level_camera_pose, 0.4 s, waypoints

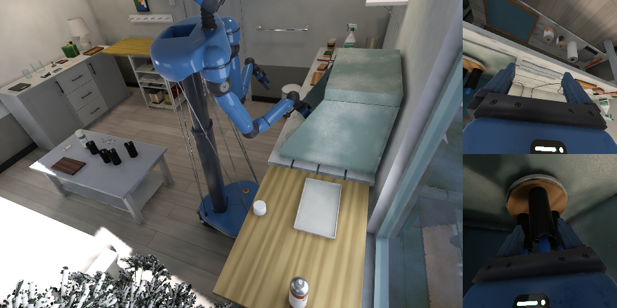R 383 967 1356, 53 83 15, -27 0 96, 68. L 168 943 1820, 56 82 -6, 11 0 99, 94. Base. Camera 1993, -8 66 75, 99 12 0
R596742589553583515473500596068 L542736705556582494511500599094 B500500500

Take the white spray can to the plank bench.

R576732579550586508484500599072 L542736705555583494511500599094
